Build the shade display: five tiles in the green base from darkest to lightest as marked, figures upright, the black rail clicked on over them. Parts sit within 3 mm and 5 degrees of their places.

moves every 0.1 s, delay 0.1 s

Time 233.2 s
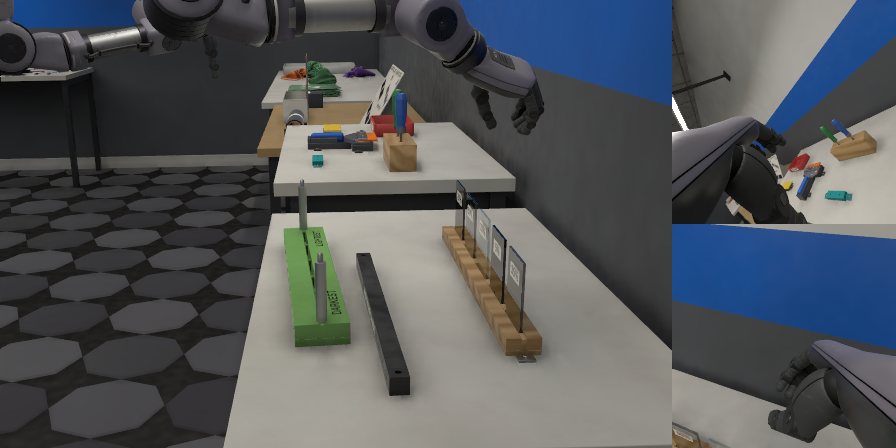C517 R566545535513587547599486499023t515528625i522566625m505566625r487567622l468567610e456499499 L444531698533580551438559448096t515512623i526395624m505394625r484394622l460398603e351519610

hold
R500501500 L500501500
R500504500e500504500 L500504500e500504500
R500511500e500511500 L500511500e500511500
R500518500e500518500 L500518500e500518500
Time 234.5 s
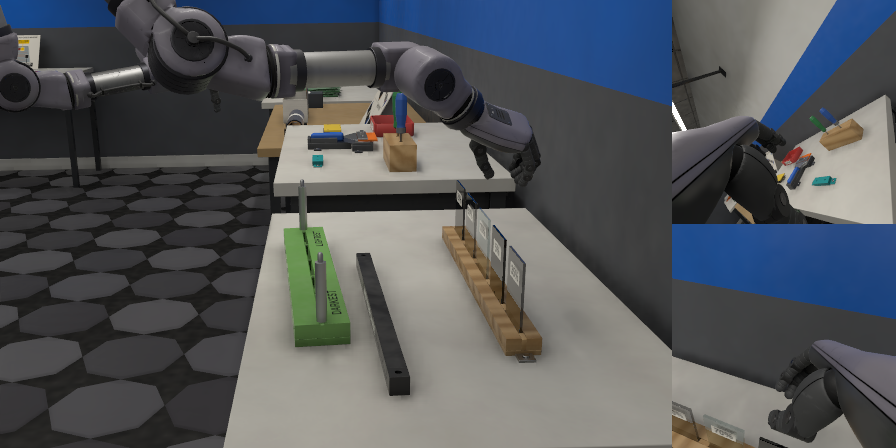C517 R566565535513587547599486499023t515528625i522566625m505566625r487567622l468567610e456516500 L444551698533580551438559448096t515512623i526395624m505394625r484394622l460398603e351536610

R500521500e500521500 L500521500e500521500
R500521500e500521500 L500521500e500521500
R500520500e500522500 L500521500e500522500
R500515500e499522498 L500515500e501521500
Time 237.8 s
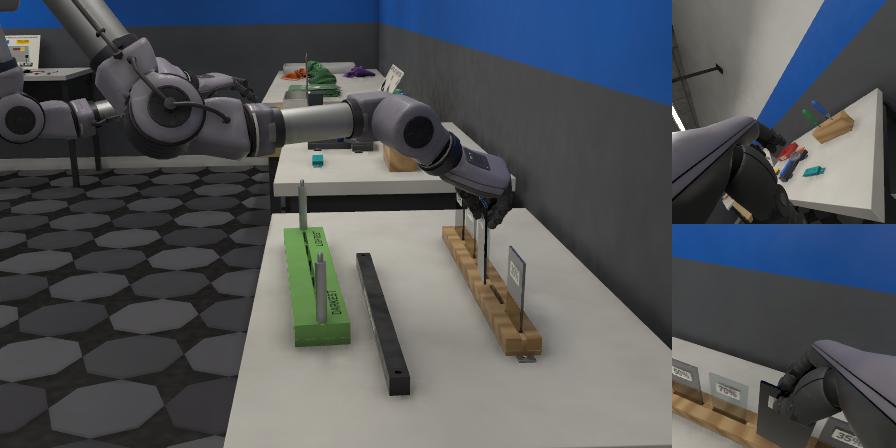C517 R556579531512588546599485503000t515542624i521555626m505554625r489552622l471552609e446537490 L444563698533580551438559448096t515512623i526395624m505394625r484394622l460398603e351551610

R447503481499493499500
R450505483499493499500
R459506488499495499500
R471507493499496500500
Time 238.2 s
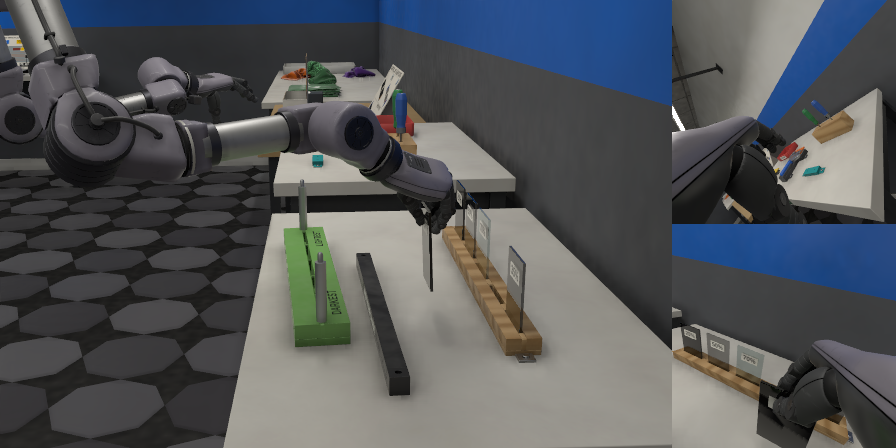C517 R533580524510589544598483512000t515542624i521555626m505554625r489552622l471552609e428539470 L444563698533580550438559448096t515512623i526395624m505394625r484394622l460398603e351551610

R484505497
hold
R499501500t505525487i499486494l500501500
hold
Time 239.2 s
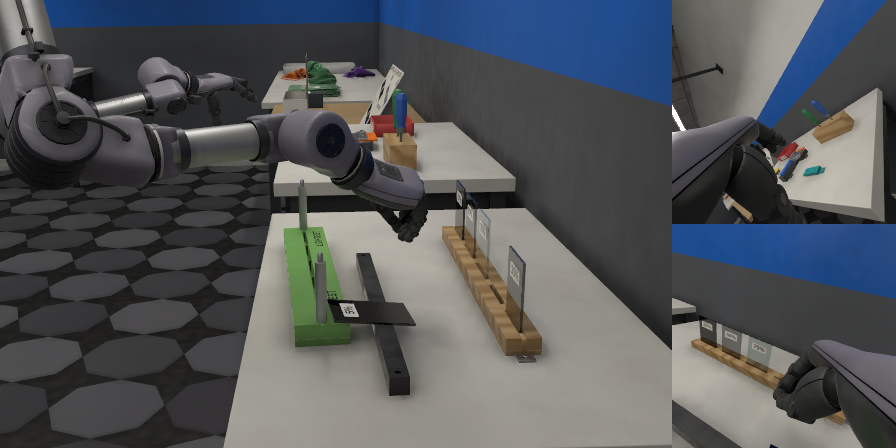C517 R525582523508590544597483515000t514548622i521554625m505553625r489548620l471553609e423538464 L444563698533580551438559448096t515512623i526395624m505394625r484394622l460398603e351551610

Rt499460504i503535503m500532504r501485470l503484484
Rt498450503i504546499m500545502r500491455l503481465
Rt501451498i503532497m500543498r499501460l501491458
Rt502471496i502518496
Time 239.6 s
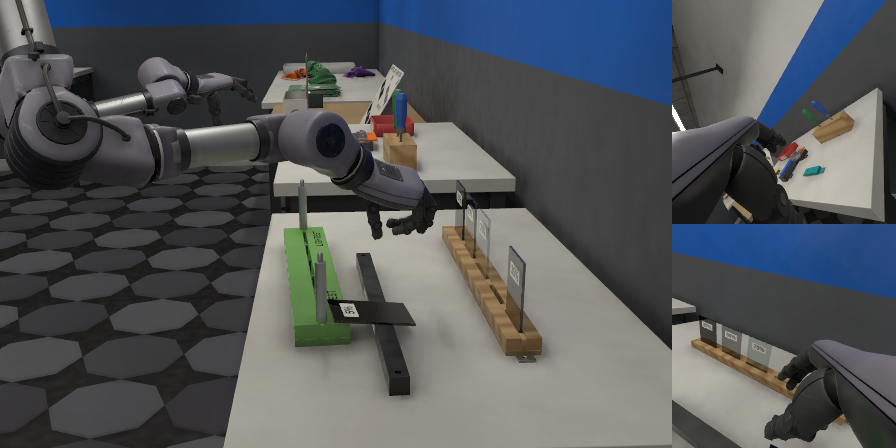C517 R525582523508590543597483515080t513502626i525598627m505596628r489536574l474533574e423538464 L444563698533580551438559448096t515512623i526395624m505394625r484394622l460398603e351551610

Rt502485496i501508497
Rm500503499r500501497l500501497
R500501499500498499500t500503500i500499500m500498499l500501497
R498502497498493497500t500505502m500499500
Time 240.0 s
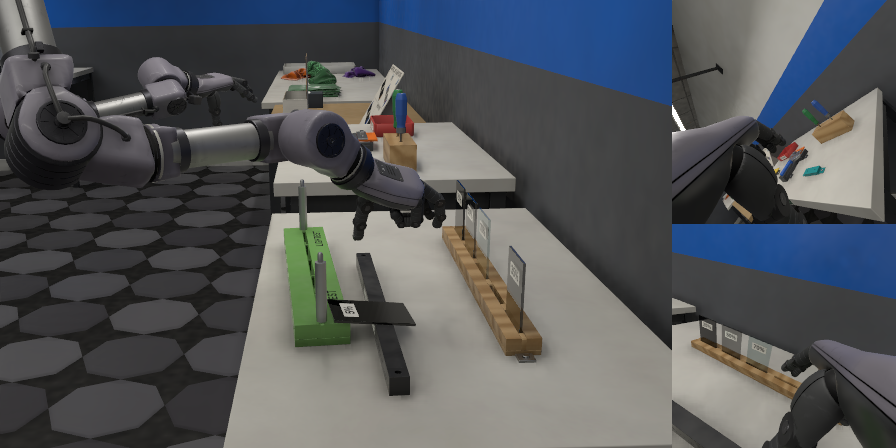C517 R525582523509590544597483515096t515488623i526602626m505607626r489540566l473536561e423538464 L444563698533580551438559448096t515512623i526395624m505394625r484394622l460398603e351551610

R495503494495487496500t500504502m500495500
R494504493494484495500
R494504493494484495500
R493505493493484495500
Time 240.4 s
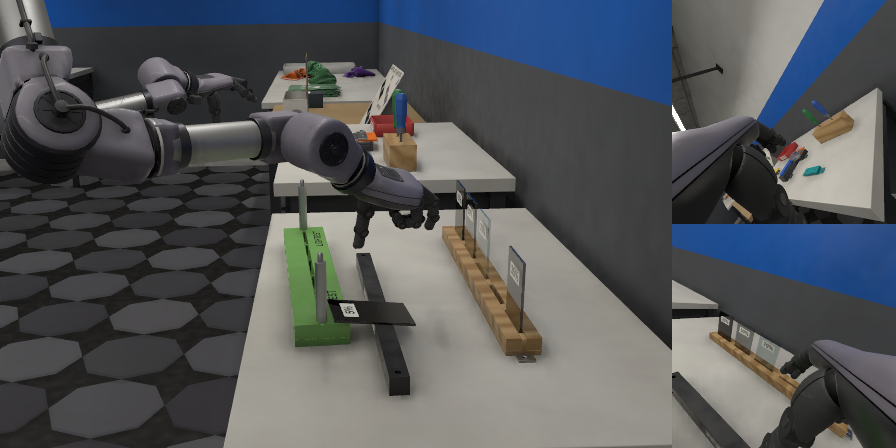C517 R523584520506592538590479537092t515492624i525598627m505602626r489540566l473537559e424534458 L444563698533580551438559448096t515512623i526395624m505394625r484394622l460398603e351551610

R494504493493483495500
R494504493494483495500
R494504493494483495500
R493505493494483495500
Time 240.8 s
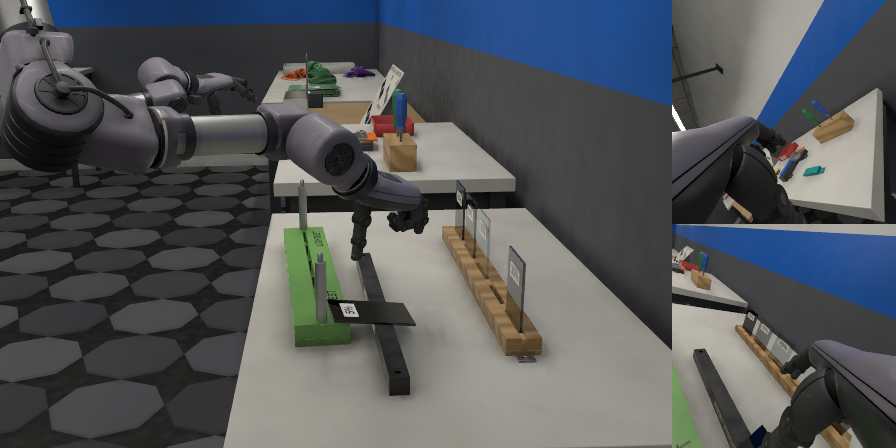C517 R521585517505595531579477557092t515492624i525598627m505601626r489540566l473537559e426531455 L444563698533580551438559448096t515512623i526395624m505394625r484394622l460398603e351551610

R494505494494483495500
R494506494494483495500
R494506494493483495500
R494507494493483495500
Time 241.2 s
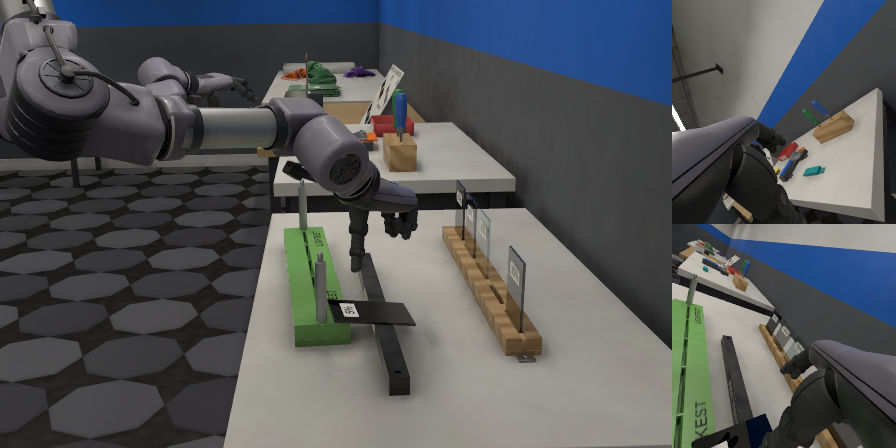C517 R518588514506597524561478576092t515492624i525598627m505601626r489540566l473537559e429527452 L444563698533580551438559448096t515512623i526395624m505394625r484394622l460398603e351551610

R494507495494483495500
R495508496494483495500
R495508496493483495500
R495509497493483495500
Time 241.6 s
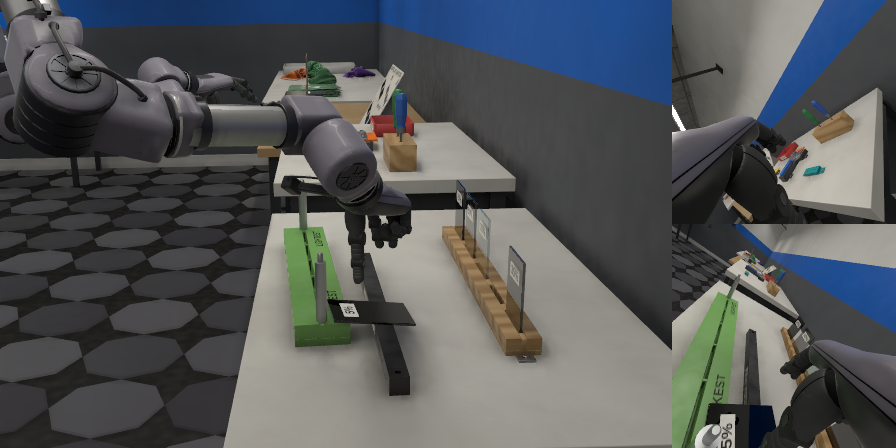C517 R516591512508598516539482590092t515492624i525598627m505601626r489540566l473537559e431526452 L444563697533580551438559448096t515512623i526395624m505394625r484394622l460398603e351551610

R495509497494484495500
R495510498494484495500
R495510498494484495500
R496511499493483494500
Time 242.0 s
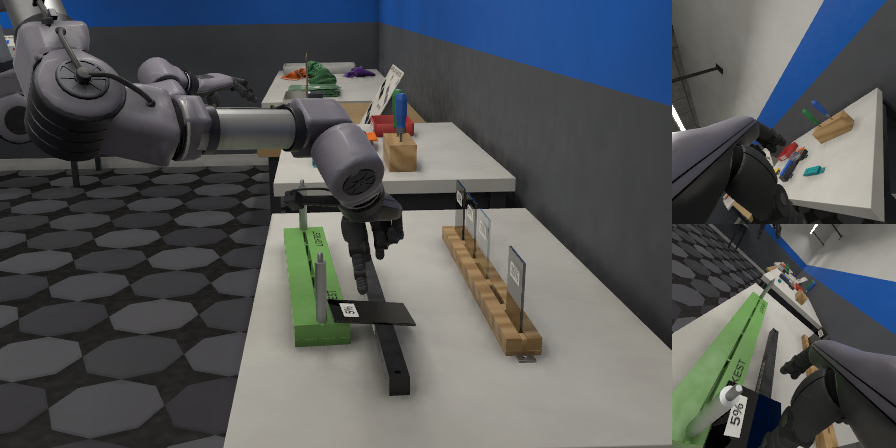C517 R514595511513599510516488598092t515492624i525598627m505601626r489540566l473537559e433528455 L444563697533580551438559448096t515512623i526395624m505394625r484394622l460398603e351551610

R496511499493483494500
R497510500493483495500
R497511500494485496500
R497513500496491497500
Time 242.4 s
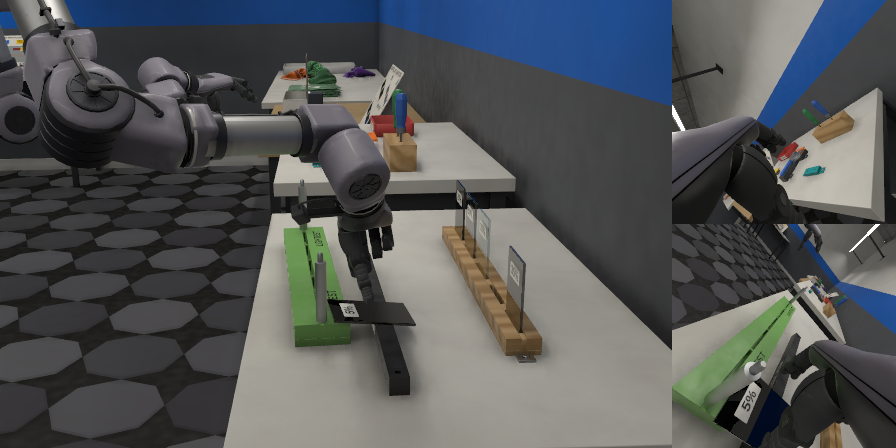C517 R512599510519598504491498600092t515492624i525598627m505601626r489540566l473537559e434531460 L444563698533580551438559448096t515512623i526395624m505394625r484394622l460398603e351551610

R496515499
hold
R500503500500500500500
hold
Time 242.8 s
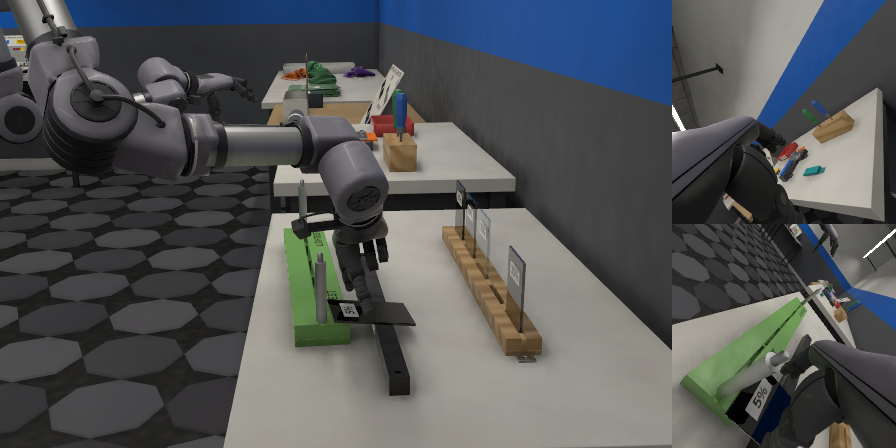C517 R511604510521598503486500599092t515492624i525598627m505601626r489540566l473537559e434533463 L444563698533580551438559448096t515512623i526395624m505394625r484394622l460398603e351551610

hold
R499508501
R499515501500501500500
R499517502
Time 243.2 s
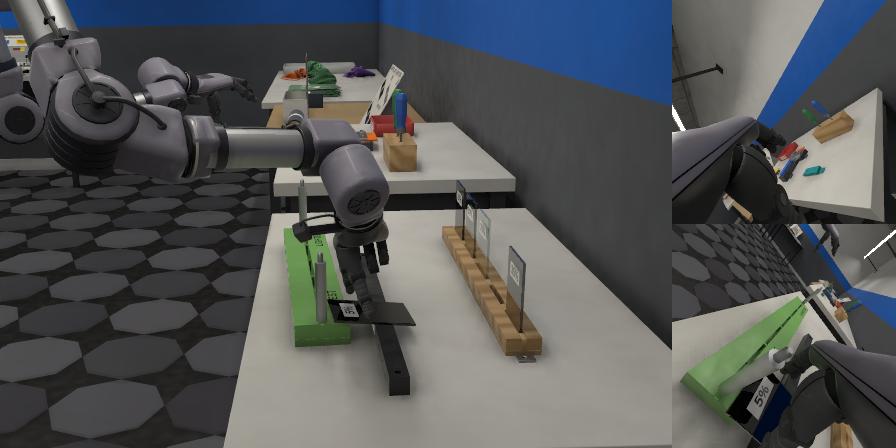C517 R511606510521598503486500599092t515492624i525598627m505601626r489540566l473537559e434534464 L444563697533580551438559448096t515512623i526395624m505394625r484394622l460398603e351551610

R500514500
R500509500
R500505500
hold
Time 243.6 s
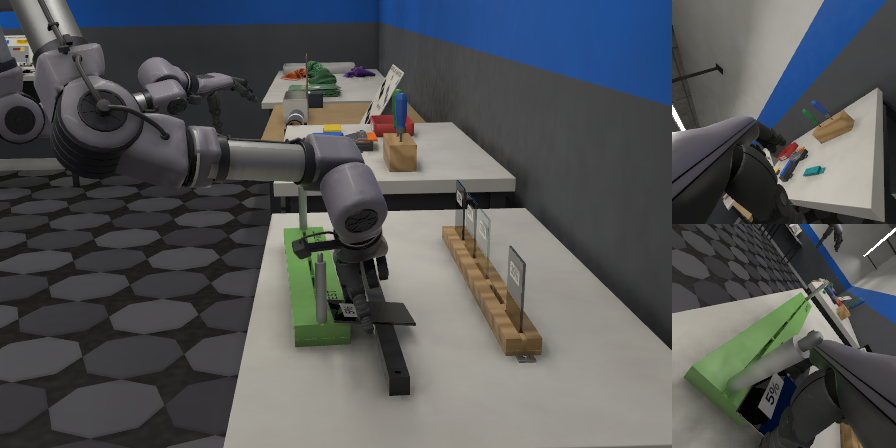C517 R511611510521598503486500599092t515492624i525598627m505601626r489540566l473537559e434536468 L444563698533580551438559448096t515512623i526395624m505394625r484394622l460398603e351551610

R500501500
hold
hold
Rm500499500
Rt500504500i500501499m500496500
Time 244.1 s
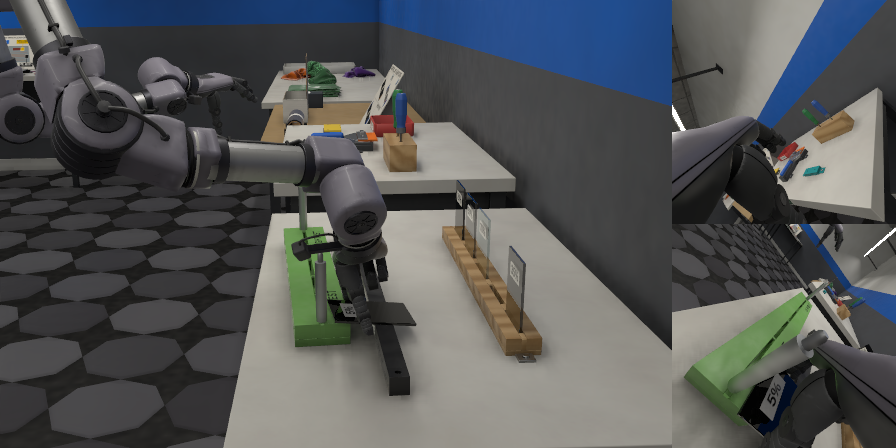C517 R511611510521598503486500599092t515492624i525598627m505601626r489540566l473537559e434536469 L444563698533580551438559448096t515512623i526395624m505394625r484394622l460398603e351551610

Rt500508500i500498499m500492500
Rt500510500i500495499m500490500
Rt500499500i500503499m500496500
Rt500496500i501509498m500496500
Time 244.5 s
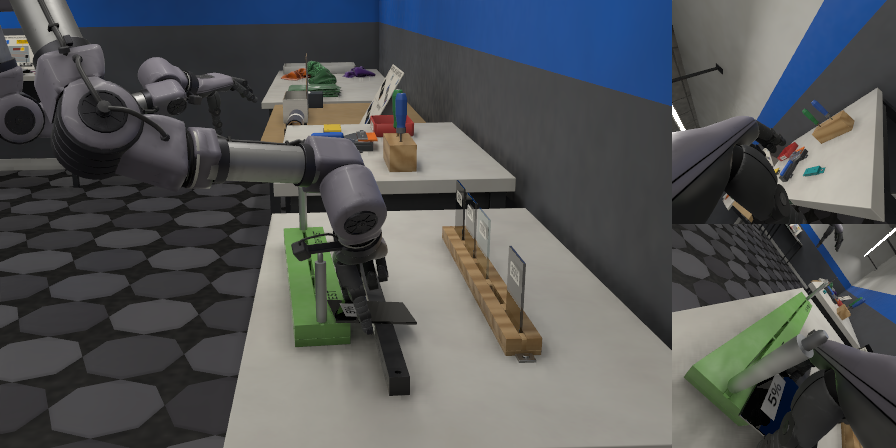C517 R511611510521598503486500599078t515500625i525594627m505593626r489540566l473537559e434536469 L444563698533580551438559448096t515512623i526395624m505394625r484394622l460398603e351551610

Rt500505501i501507499m500498500
Rt500514501i500500501m500496500r500501498l500501498
Rt500519501i500494502m500494500r500500497l500500497
Rt500513500m500492499r500500497
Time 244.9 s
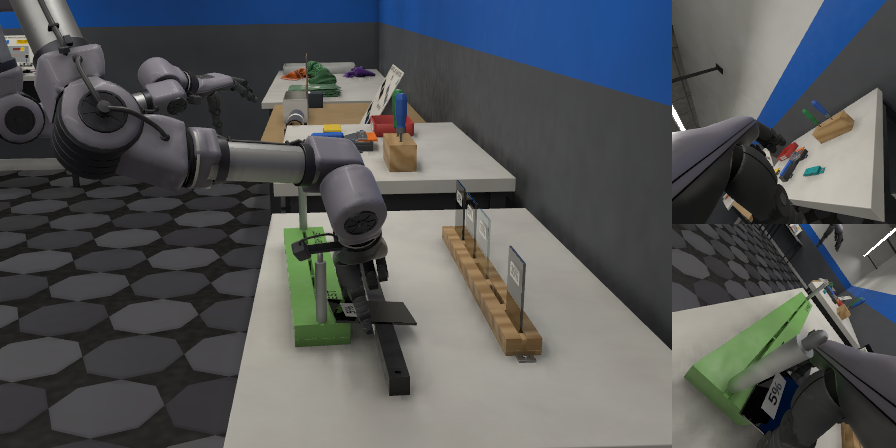C517 R511611510521598503486500599078t515503625i525599627m505593626r489540564l473538558e434536469 L444563698533580551438559448096t515512623i526395624m505394625r484394622l460398603e351551610

Ri500496501m500489499r500500497l500500498
Rr500500497l500500498
Rt501511500r500500497l500500498
Rm500491499r500500497l500500498
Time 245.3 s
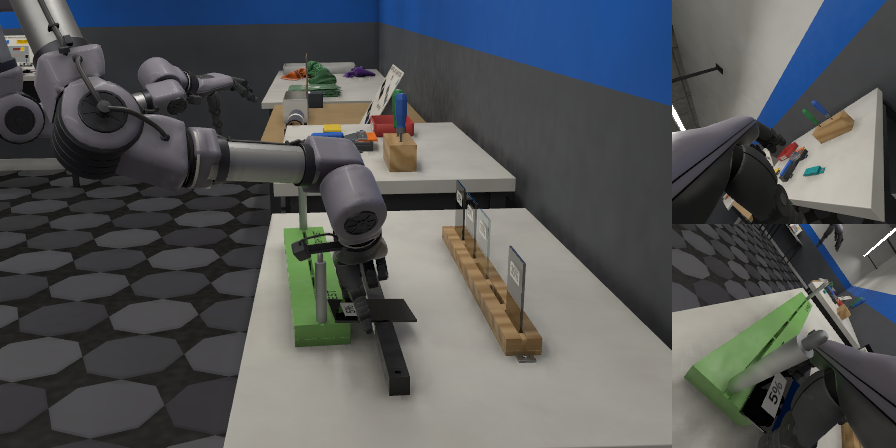C517 R511611510521598503486500599077t515503625i525598627m505591625r489540561l473537555e434536469 L444563698533580551438559448096t515512623i526395624m505394625r484394622l460398603e351551610

hold
R500499500r500501498l500501498
R500495500
R500490500500500501500
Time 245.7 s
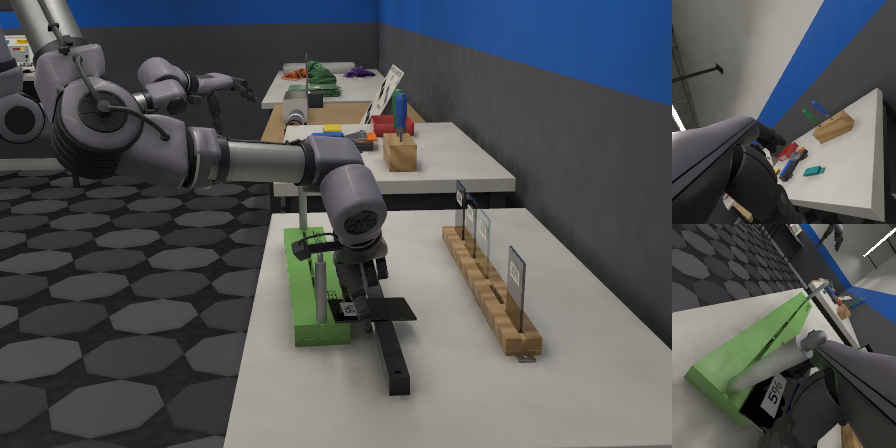C517 R511611510521598503486500599076t515503625i525598627m505590625r488541558l473538553e434536468 L444563698533580551438559448096t515512623i526395624m505394625r484394622l460398603e351551610

R501483502499501504500t500513500i500496500r500501498l500501499
R501478506499501509500
R501480515498501513500
R499484522498501516500t500513500i500494501m500492500r500501499l500501499
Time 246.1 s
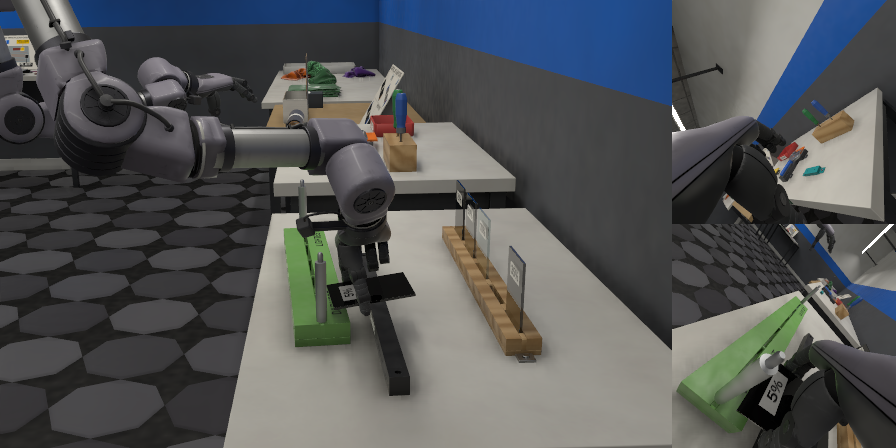C517 R511604512512599502487500599072t515505625i525597626m505588625r488542556l473539552e435535467 L444563697533580551438559448096t515512623i526395624m505394625r484394622l460398603e351551610

R496489526498501518500
R493491526497501518500
R490493525497501518500
R488494524497502517500
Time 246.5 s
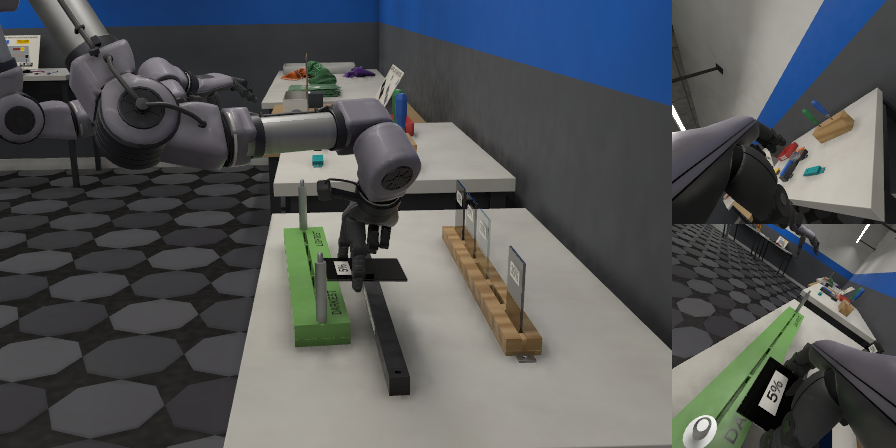C517 R508600522488599498489500599070t514506625i525596627m505585625r488543555l472540551e443536479 L444563698533580551438559448096t515512623i526395624m505394625r484394622l460398603e351551610

R486495523497502518500
R486497522497501518500
R487502521498501517500t502513499i500494500
R489508518498501515500
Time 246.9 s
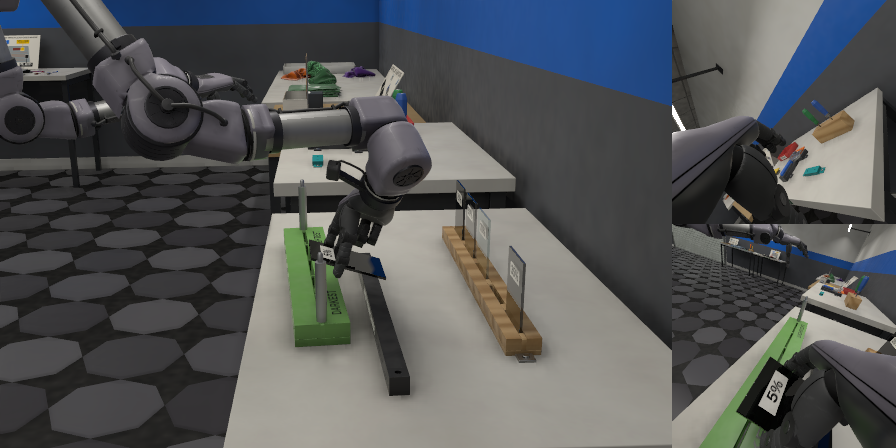C517 R502598531463593495491501600070t514505625i525596627m505585625r488543555l472540551e448536491 L444563698533580551438559448096t515512623i526395624m505394625r484394622l460398603e351551610

R493511511498500510500
R497510505499500504500t501510500i500498500m500497499
R499506501t500506500i500499500m500499500
Rt500504500i501500500m499500500r500500501
